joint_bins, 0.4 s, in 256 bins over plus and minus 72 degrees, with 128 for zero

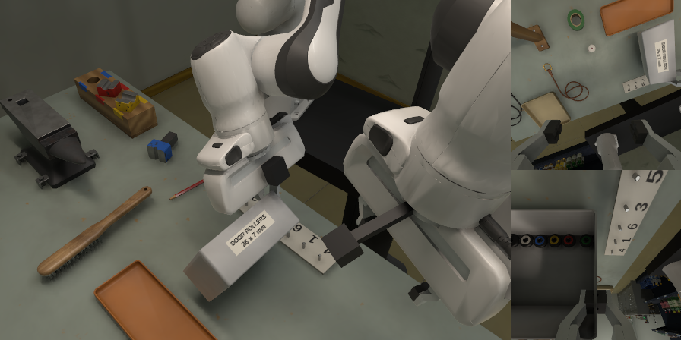R joints -85 -19 117 124 58 45 85, 525 1 153, 1 44 -90, -100 3 0, 3. L joints -77 18 93 107 -11 67 -184, 632 252 334, 7 -16 -98, -40 -91 12, 80. Camera 939 324 729, -55 -47 -69, -65 76 0

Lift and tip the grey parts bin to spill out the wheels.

117 131 142 138 206 120 81 0 128 128 128 128 128 128 128 255
